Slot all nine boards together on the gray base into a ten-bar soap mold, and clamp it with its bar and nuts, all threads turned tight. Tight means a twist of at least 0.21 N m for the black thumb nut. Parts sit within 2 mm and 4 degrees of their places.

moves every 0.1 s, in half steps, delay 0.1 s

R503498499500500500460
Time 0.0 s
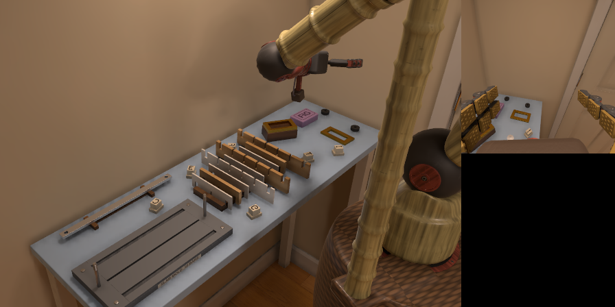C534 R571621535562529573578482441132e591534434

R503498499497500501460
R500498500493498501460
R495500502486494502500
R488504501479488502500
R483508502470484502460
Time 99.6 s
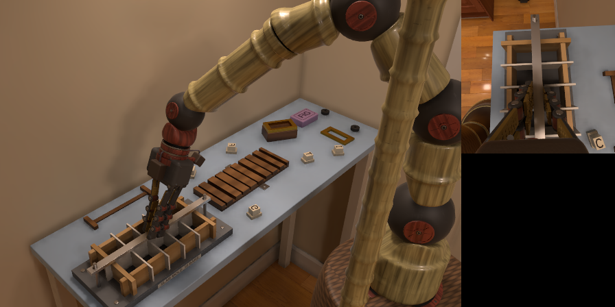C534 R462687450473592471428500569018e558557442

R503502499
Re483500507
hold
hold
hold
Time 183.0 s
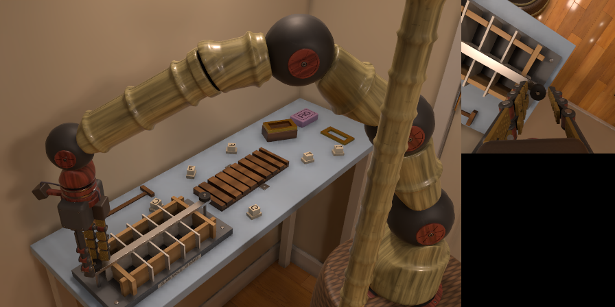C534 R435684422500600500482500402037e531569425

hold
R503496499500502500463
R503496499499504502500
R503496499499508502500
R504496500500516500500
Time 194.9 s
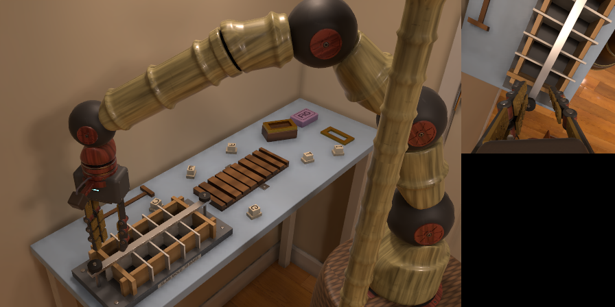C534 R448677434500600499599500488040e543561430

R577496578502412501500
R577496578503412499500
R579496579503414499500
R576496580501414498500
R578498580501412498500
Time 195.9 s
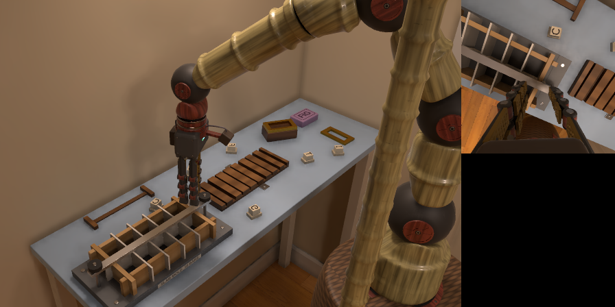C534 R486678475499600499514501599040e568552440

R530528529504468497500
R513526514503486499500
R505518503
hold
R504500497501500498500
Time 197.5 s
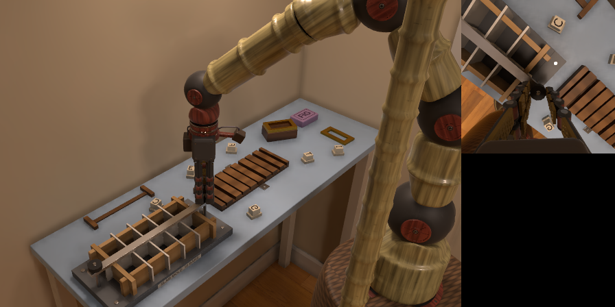C534 R490684479500600500499500600028e567553442

R503496499500538500500
R501496498500576500500
R501498498500594500500
R503496499500596500500
R503498499500598500500
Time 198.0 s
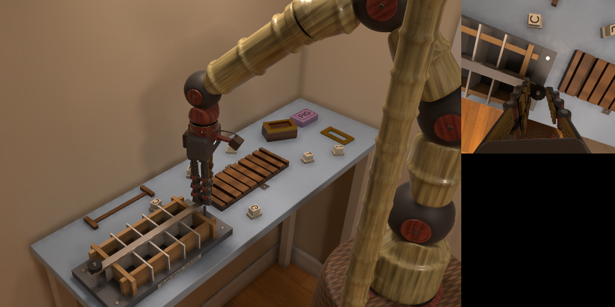C534 R490684479500600500550500587028e567553442

R503498499502600501500
R503496499500598500500e491496504
R503496499499596502500
R502496501499588502500
R503496499500580500500
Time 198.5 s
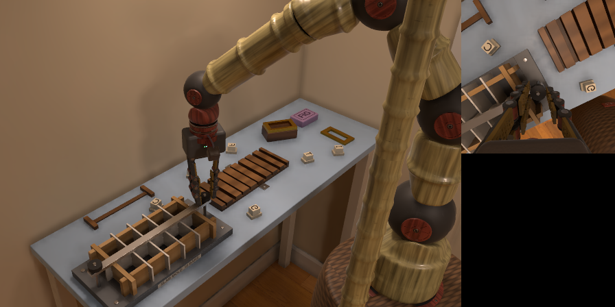C534 R490684479500600499598500518029e567552443

R503496499500574500500
R503498499502572501500
R503498499502572501500
R501496498500574500500
R503496499500574500500
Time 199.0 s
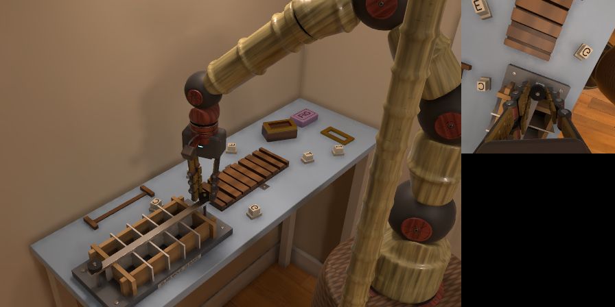C534 R490684479500600500588500453029e566553442

R503496499500568500500
R503496499499544502500
hold
hold
hold
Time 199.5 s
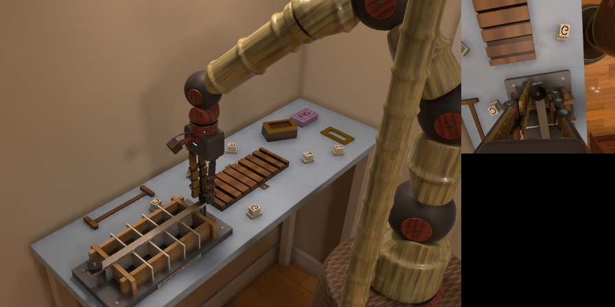C534 R490684479500600499564499423028e567553443

R503496499502502501512
hold
hold
R503496499500500500500
hold
R503498499
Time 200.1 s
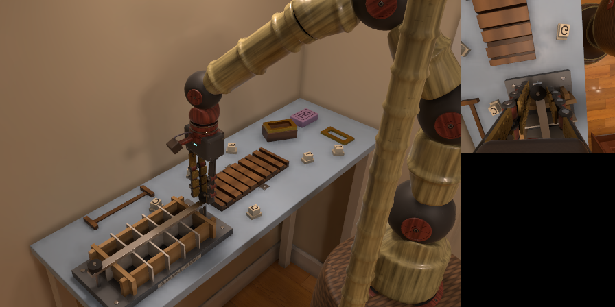C534 R490684479500600500564500423038e567553442

hold
hold
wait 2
R503486499500500500540
R504474497502500501540
R512456495503500504540
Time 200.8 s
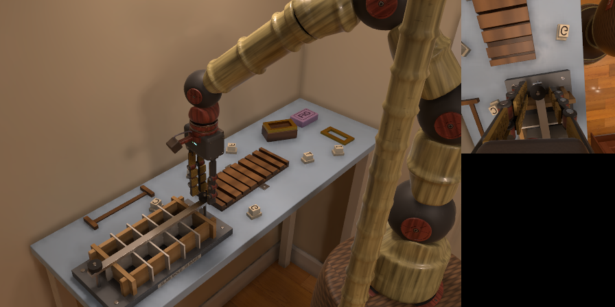C534 R490682479500600500564500423040e568552442

R521442490504500506540
R538430483504500513540
R550430476507500517540
R557436473509500518540
R553444476509500518540
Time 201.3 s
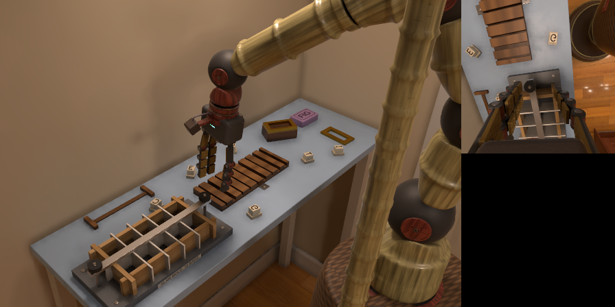C534 R500666474488599506563512423067e591546431

R539460482507500513540
R526476489504500506540
R512490495501500503540
R503494499500500500539
hold
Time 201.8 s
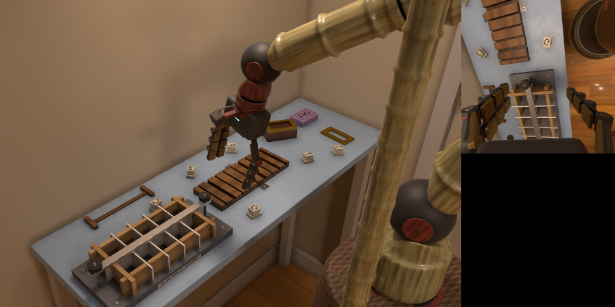C534 R505661472481598509562519424111e603546425

hold
hold
hold
hold
R503498499
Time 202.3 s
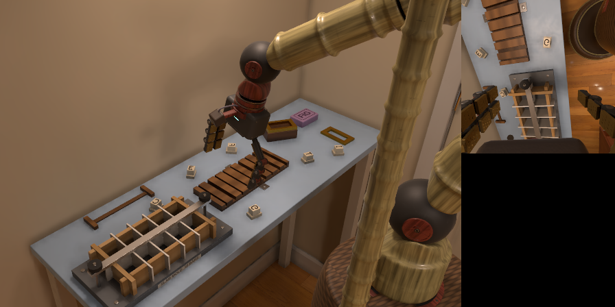C534 R505660472481598509562519424132e603546425

hold
hold
hold
hold
hold
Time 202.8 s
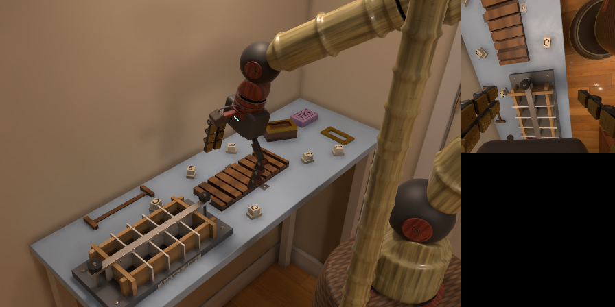C534 R505660472481598509562519424132e603546425

hold
hold
hold
hold
hold
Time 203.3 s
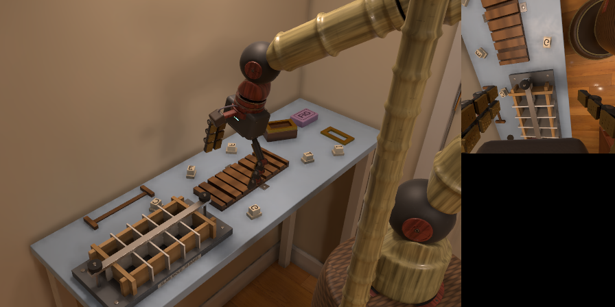C534 R505660472481598509562519424132e603546425

done
